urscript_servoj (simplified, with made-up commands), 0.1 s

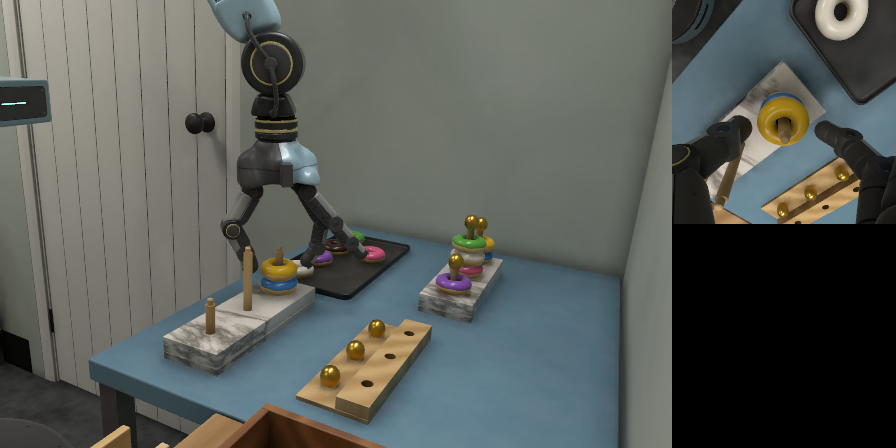R joints 2 45 10 105 -13 28 -18, 716 76 85, 4 2 -100, 82 57 4, 64, tips 0 -45 176, 30 116 164, 0 42 178, -30 117 164. Torso joints 595. Camera 1001 -639 367, -26 92 -28, 96 28 5
servoj([0.0279, 0.7862, 0.1773, 1.8409, -0.2280, 0.4926, -0.3125])
rq_move(148)
set_thumb([0.000, -0.045, 0.176])
set_index([0.030, 0.116, 0.164])
set_middle([0.000, 0.042, 0.178])
set_ring([-0.030, 0.117, 0.164])
set_torso([0.595])

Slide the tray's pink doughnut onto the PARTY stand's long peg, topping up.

servoj([0.0351, 0.7381, 0.1912, 1.8447, -0.2172, 0.5379, -0.3177])
rq_move(147)
set_thumb([0.000, -0.046, 0.176])
set_index([0.030, 0.123, 0.158])
set_middle([0.000, 0.043, 0.178])
set_ring([-0.030, 0.122, 0.159])
